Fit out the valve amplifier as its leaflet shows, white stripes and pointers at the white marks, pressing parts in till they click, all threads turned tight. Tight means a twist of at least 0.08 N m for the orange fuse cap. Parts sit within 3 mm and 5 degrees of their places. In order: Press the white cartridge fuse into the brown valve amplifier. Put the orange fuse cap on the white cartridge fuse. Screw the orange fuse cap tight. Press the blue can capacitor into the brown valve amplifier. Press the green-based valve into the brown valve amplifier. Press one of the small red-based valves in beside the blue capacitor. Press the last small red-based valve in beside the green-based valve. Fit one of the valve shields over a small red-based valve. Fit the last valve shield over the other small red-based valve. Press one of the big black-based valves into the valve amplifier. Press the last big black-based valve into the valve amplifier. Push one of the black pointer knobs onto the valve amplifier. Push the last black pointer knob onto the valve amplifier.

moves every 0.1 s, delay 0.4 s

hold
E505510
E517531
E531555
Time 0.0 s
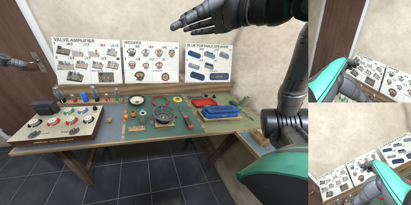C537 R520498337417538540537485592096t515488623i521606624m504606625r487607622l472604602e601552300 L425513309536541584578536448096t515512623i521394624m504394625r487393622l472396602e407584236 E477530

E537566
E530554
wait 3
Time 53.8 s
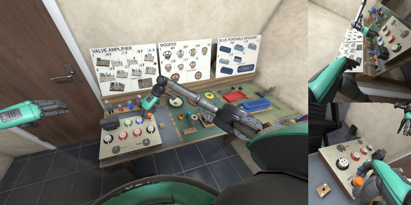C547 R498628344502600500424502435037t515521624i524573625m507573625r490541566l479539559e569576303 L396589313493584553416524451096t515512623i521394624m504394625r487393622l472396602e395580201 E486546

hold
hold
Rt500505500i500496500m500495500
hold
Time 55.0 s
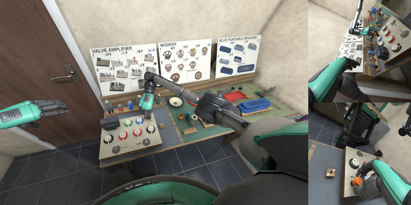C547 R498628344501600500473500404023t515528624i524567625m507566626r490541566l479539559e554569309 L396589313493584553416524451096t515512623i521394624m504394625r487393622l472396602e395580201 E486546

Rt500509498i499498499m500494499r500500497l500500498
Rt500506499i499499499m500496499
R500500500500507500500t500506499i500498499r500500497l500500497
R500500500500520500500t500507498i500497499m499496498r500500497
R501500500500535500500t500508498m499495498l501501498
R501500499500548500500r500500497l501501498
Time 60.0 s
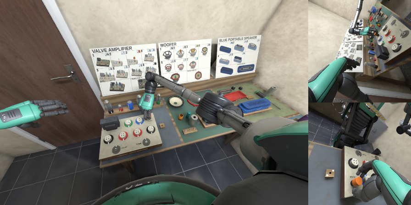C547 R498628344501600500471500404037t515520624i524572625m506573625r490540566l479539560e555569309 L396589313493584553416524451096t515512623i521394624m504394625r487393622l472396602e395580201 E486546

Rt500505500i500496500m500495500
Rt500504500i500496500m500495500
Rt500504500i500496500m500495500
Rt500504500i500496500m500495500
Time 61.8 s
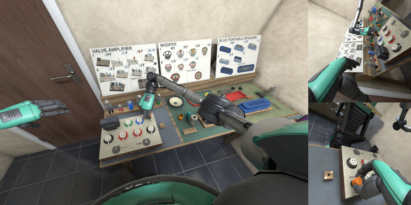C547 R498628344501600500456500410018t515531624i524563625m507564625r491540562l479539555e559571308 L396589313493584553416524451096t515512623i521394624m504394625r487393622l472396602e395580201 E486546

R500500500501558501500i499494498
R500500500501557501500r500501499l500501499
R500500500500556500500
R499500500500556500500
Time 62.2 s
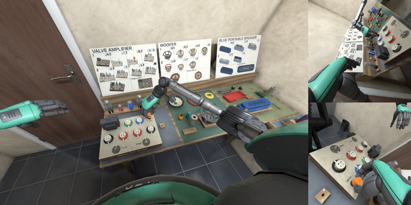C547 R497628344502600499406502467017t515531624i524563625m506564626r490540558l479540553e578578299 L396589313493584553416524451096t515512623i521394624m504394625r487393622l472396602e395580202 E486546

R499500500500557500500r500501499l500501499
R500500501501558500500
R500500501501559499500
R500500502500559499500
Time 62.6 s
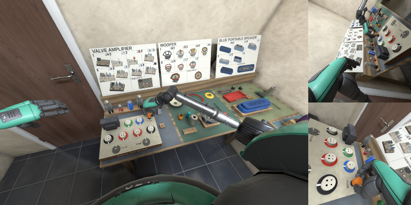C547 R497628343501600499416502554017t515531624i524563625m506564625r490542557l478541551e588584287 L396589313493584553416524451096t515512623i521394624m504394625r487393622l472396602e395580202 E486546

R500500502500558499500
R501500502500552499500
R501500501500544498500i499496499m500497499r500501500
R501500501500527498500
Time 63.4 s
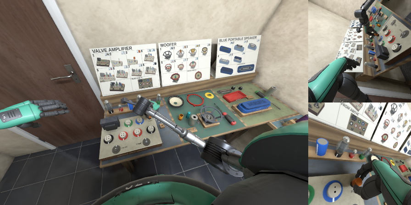C547 R497628344500600500544500590017t515529624i524562625m506562625r490543556l478542551e558598279 L396589313493584553416524451096t515512623i521394624m504394625r487393622l472396602e395580202 E486546

R501500500499498499500t501509498i500498499m500498499
R501500499499494499500t500503500i500499500m500499500
R501500499500484499500t500499500i500501500m500501500
R501500499500472499500t500499500m500501500
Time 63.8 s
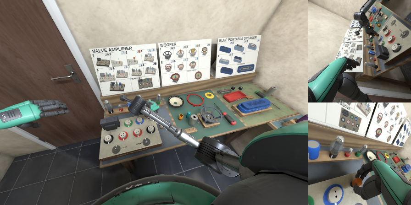C547 R496628344500600500552500585017t515529624i524561625m506562625r490543556l478542550e554598279 L396589313493584553416524451096t515512623i521394624m504394625r487393622l472396602e395580202 E486546

R501500499499458499500t499499500i500502500m500502500e543493504
R501500500499449500500t499498500i500502500m500503500
R501500499499445500500t499495500i500506500m500506500r500499501l500500501
R500501499499444500500t500493499i500508500m500507500r500498504l500498504
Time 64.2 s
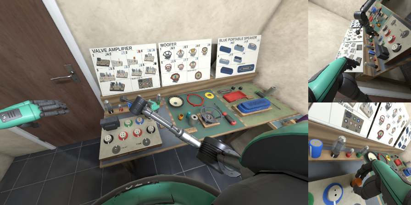C547 R497628343501600500544499590019t515528625i524562625m506563625r490543556l478542550e557598279 L396589313493584553416524451096t515512623i521394624m504394625r487393622l472396602e395580201 E486546

R500500499499443500500t500496500m500506500r500499503l501497504
R500500500498443501500r500499506l500499503
R500500500498444501500l500500502
R500499501499444501500i500501500
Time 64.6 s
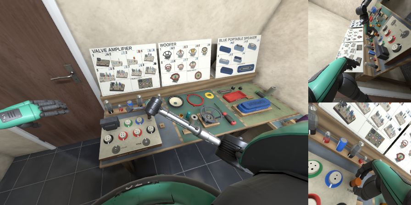C547 R497628343502600500480500598026t515525625i524566625m506567625r490543556l478542551e576594280 L396589313493584553416524451096t515512623i521394624m504394625r487393622l472396602e395580201 E486546

R501499501499444501500r500500502l501500502
R500499501498444502500r500500502
R499499500498443502500l500500502
R499499500499443501500r500500502l500500502
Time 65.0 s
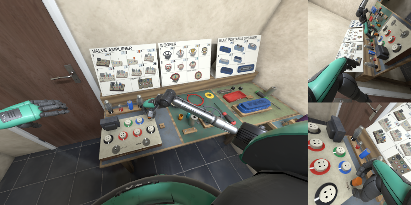C547 R497629343503600499416503555036t515521624i524572625m506573625r490541563l478540555e588584287 L396589313493584553416524451096t515512623i521394624m504394625r487393622l472396602e395580201 E486546

R500498500499444501500r500499501
R500498500498445501500
R499498500498450501500l500499501
R498498500499458500500
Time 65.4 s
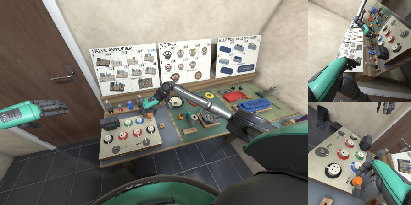C547 R498629344503600500402503480037t515521625i524573625m506573625r490541565l479540557e581578297 L396589313493584553416524451096t515512623i521394624m504394625r487393622l472396602e395580201 E486546

R499498500499475500500
R500498500499490500500
Rl501500500
hold
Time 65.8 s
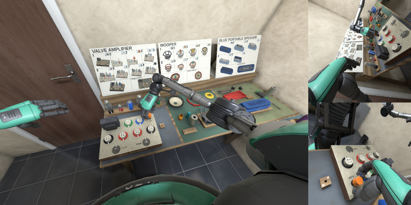C547 R498629344501600500443501418037t515521625i524573625m506573625r490540566l478539559e563572307 L396589313493584553416524451096t515512623i521394624m504394625r487393622l472396602e395580201 E486546

Rt500503500i500498500m501498500
Rt500506500i500496500m501496500
Ri500496500m500496500
Rt500505500i500496500m500495500
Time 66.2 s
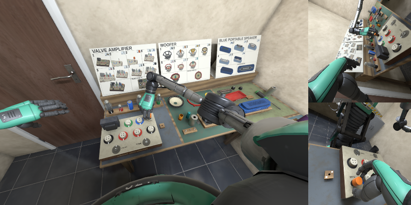C547 R498628344501600499462500407037t515521625i524573625m506573625r490540566l478539560e557570309 L396589313493584553416524451096t515512623i521394624m504394625r487393622l472396602e395580201 E486546

Rt500505500i500496500m500495500
Rt500505500i500496500m500495500
Rt500504500i500496500m500501500
Rt500500499i500496500m500501500
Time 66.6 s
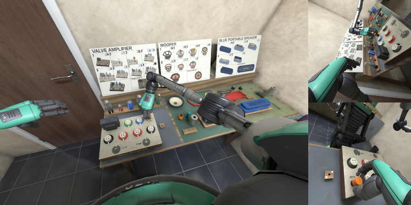C547 R498628344502600499462500407028t515526625i524569625m507569625r490540566l479539560e557570309 L396589313493584553416524451096t515512623i521394624m504394625r487393622l472396602e395580201 E486546

Rt500505499i499499500m500496499
Rt501515495i499494498m499491497r500501498l500501498
R500500500500502500500t502517495i499493498r500500497l500500497
R500500500501513500500t502518494i499492497m500491497r500500497l501500497
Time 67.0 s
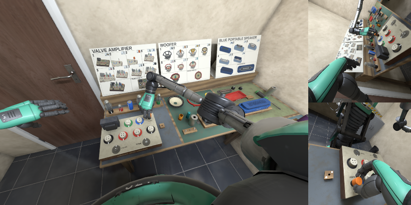C547 R498628344501600499462500407021t515530625i524565626m507567625r490540566l479539560e557570309 L396589313493584553416524451096t515512623i521394624m504394625r487393622l472396602e395580201 E486546

R501500500501527500500t502519493i498491497m500490496r500500497l501500498
R501500499501542500500t502519494m500491497r500500497l501500498
R501500499500551500500t502520493i498490497m500490496r500500497l500500498e548515480
R501500499500555500500t502523492i498489497m500489496r500500497l500500498
R501500499500556500500t503525490i498487496m499488495r499500497l500500498
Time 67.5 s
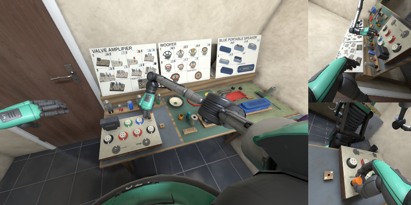C547 R498628344502600499456500410017t515532624i524564625m506565625r491540563l479539557e559571308 L396589313493584553416524451096t515512623i521394624m504394625r487393622l472396602e395580201 E486546

R500500499501557500500t503526490m499487495l500501498
R500500499501556500500r500501498
R500500500501550500500l500501499
R500500500501541501500
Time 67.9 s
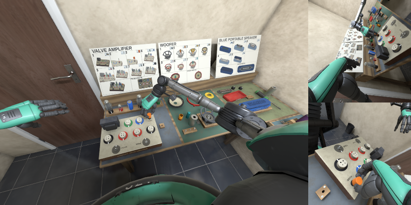C547 R498628344502600499410502457016t515533624i524564625m506565625r491540560l479539554e576576301 L396589313493584553416524451096t515512623i521394624m504394625r487393622l472396602e395580201 E486546

R500500501501525501500r499501499l500501499
R500500501
hold
Rr500502499
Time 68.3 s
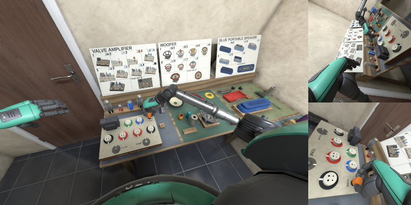C547 R498628343502600499405502532016t515533624i524564625m506565625r490541557l479541552e589579291 L396589313493584553416524451096t515512623i521394624m504394625r487393622l472396602e395580202 E486546

R500500501500501499500
R500500501499505499500
R500500501499509500500
R500500501500514500500
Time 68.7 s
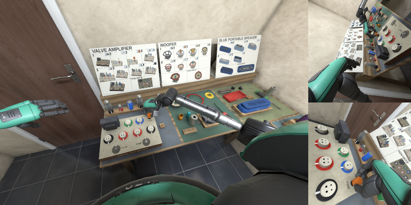C547 R497628343501600500415501552016t515533624i524564625m506564625r490541556l478541551e590581288 L396589313493584553416524451096t515512623i521394624m504394625r487393622l472396602e395580202 E486546

R500500501501517499500
R501500501500519499500
R501500502500520500500
R501500502500520500500
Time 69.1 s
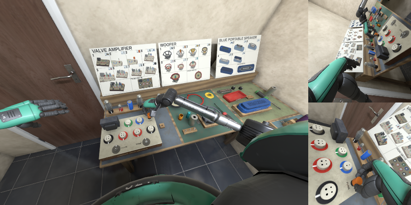C547 R497628343501600499420501560016t514533624i524564625m506564625r490543556l478542551e590582288 L396589313493584553416524451096t515512623i521394624m504394625r487393622l472396602e395580202 E486546

R501500502500520499500
R501500502500520499500
R501500502500520499500t507526489
R502500502500520499500
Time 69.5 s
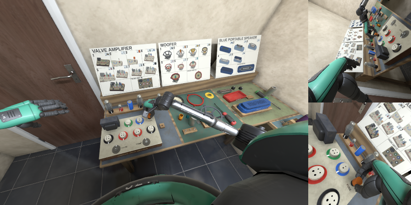C547 R497628343501600499438501579015t513533624i524563625m506564625r490543556l478542551e588585285 L396589313493584553416524451096t515512623i521394624m504394625r487393622l472396602e395580202 E486546

R502500502500520499500t509526489m500486494
R502500502500520499500
R502500502500520499500
R502500502500520499500t512527489
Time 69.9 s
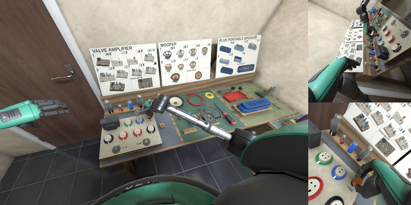C547 R497628343501600499462501593015t511533624i524562625m506565625r490543556l478542551e583590283 L396589313493584553416524451096t515512623i521394624m504394625r487393622l472396602e395580202 E486546

R503500502500520499500
R501500500500496500500t516527489
hold
hold
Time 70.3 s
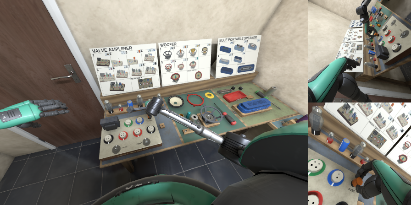C547 R497628343501600500489500599015t508533623i524561624m508565625r490543556l478542551e576593282 L396589313493584553416524451096t515512623i521394624m504394625r487393622l472396602e395580201 E486546

Ri497487495m499489495
hold
Rt509519494i498490497m499492497
Rt503506498i500497499m500498499
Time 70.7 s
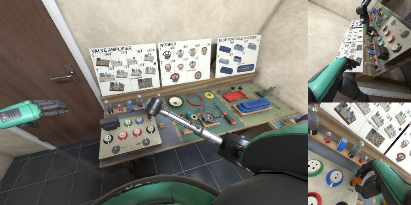C547 R496628343500600500488500599015t512533624i524563625m507563625r490543556l478542551e575594281 L395589313493584553416524451096t515512623i521394624m504394625r487393622l472396602e394580201 E486546

Rt500499500i501501500m501500500
Rt501499500i500502500m501501500
Rt501499500i500502500m500502500
Rt502499500i500503500m500503500
Rt503493500i500506500m500507500r500499502l500499501
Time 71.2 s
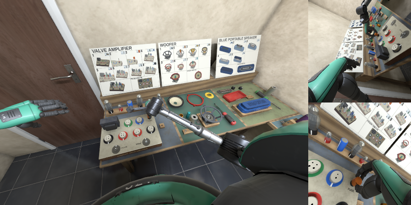C547 R497628343501600500488500599016t511532624i524564625m506563625r490543556l478542551e575594281 L396589313493584553416524451096t515512623i521394624m504394625r487393622l472396602e395580201 E486546

Rt504489500i500508500m500511500r500498504l500499503
Rt503491500i500505500m500507500r500499503
Rt502497500m499502500r500499506l501499505
hold
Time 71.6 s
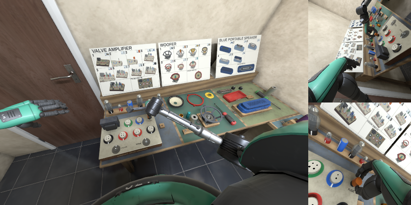C547 R496628343500600500489500599022t510529624i524566625m507566625r490543556l478542551e575594281 L396589313493584553416524451096t515512623i521394624m504394625r487393622l472396602e395580201 E486546

Rr500500504l500500503
Rr500500502l500500502
Rr500500502
hold
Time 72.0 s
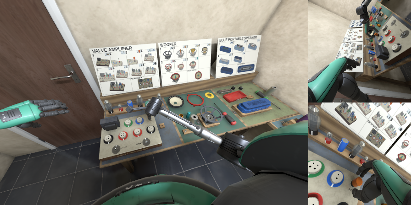C547 R496628343501600500488500599039t515519624i524573625m507575625r490541560l478540555e575594281 L396589313493584553416524451096t515512623i521394624m504394625r487393622l472396602e395580201 E486546

R500498500t500496500i499505500m500504500l501500501
R500491500t500492500i499508500m500507500
R497484500500498500500
R487484501500493500500
R476488503500488500500
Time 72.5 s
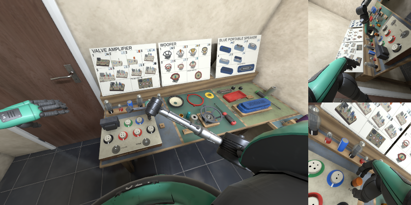C547 R496628343501600500488500599038t515520624i524573625m506574625r490541565l478540559e575594281 L396589313493584553416524451096t515512623i521394624m504394625r487393622l472396602e395580201 E486546

R465494507500484500500
R459497512500482500500
R458499518500481500500
R461500524500481500500
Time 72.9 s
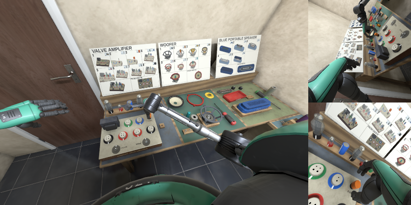C547 R493623343501600500482500598053t515513624i523581625m506581625r490541566l479540559e573593283 L396589313493584553416524451096t515512623i521394624m504394625r487393622l472396602e395580201 E486546

R465501530500480501500
R470501533501480501500
R476500535501482501500
R482501534501484501500
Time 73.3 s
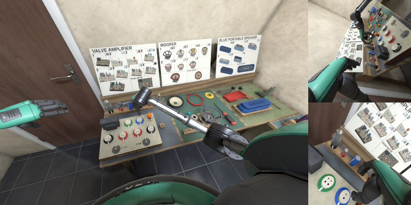C547 R477622349502600499458501591053t515513624i523581625m506581625r490541566l479540559e563591290 L396589313493584553416524451096t515512623i521394624m504394625r487393622l472396602e395580201 E486546

R488504531501486501500
R493507524501489501500
R496509514500493501500
R499509505500496501500
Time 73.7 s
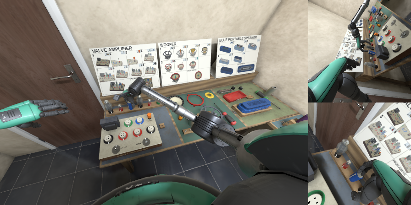C547 R465623363502600499435502576053t515512624i523581625m506581625r490541566l479540559e552584298 L396589313493584553416524451096t515512623i521394624m504394625r487393622l472396602e395580201 E486546

R500505502
R501502500
hold
hold
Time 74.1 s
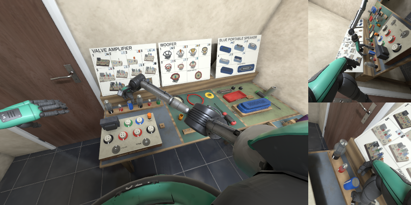C547 R463626371501600499425501566053t515512624i523581625m506581625r490541566l479540559e545578302 L396589313493584553416524451096t515512623i521394624m504394625r487393622l472396602e395580201 E486546

R500510500t500504500i500497500m500497500
R500519500t500505500i500498500m500499500
R499519500t501513499i500494500m500495499r500500498l500500499
R499512500t500501500i501500500m501500500r500499500l500499500
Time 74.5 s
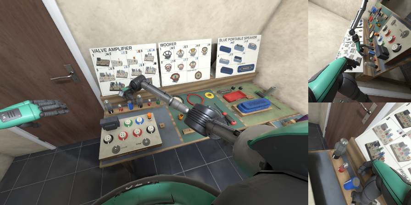C547 R463627371501600500425501566053t515512624i523581625m506581625r490541566l479540559e545578302 L396589313493584553416524451096t515512623i521394624m504394625r487393622l472396602e395580201 E486546

Rt501509499i500495500m500494499r500500499l500500499
Rt500496501i500500501m500499501r500500501l500500501
R501500500
Ri500501500
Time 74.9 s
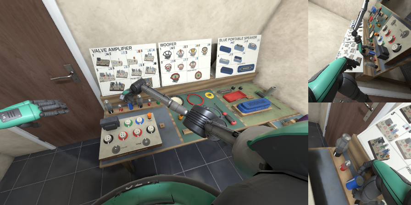C547 R462633371501600500425501566041t515521624i523577625m506577624r490541565l479540559e544579301 L396589313493584553416524451096t515512623i521394624m504394625r487393622l472396602e395580201 E486546

hold
hold
Rt500506500i500494500m500494500
R500499499i500489500m500490500
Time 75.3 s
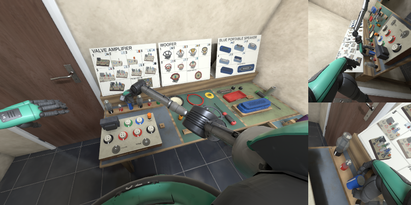C547 R463634371501600500425501566042t515519625i524577626m506576625r490540566l479539560e544579301 L396589313493584553416524451096t515512623i521394624m504394625r487393622l472396602e395580201 E486546

Rt500506500i500495500m500495500
Rt500505500i500495500m500495500
R500500500t500505499i500497499m500497499
Rt501516496i499491498m500491497r500500498l500500498
Rt502527491i498486496m499487495r500500497
Rt503529489i498485495m499486494r500500497l501500497
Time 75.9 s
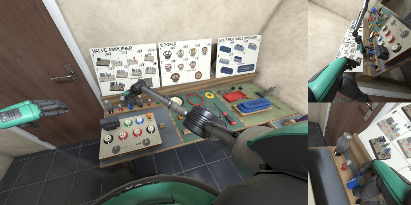C547 R463634371501600500425501566031t515523625i524569626m506569626r490540566l479539560e544579301 L396589313493584553416524451096t515512623i521394624m504394625r487393622l472396602e395580201 E486546

R500495500t503529490i498484495m499485494r500500497
R500488500i498483495r500500497l501501498e504496504
R502483497501498500500m500485494r500500497l500500498
R505482492500493500500i498485496m500486495r500500497l500500498
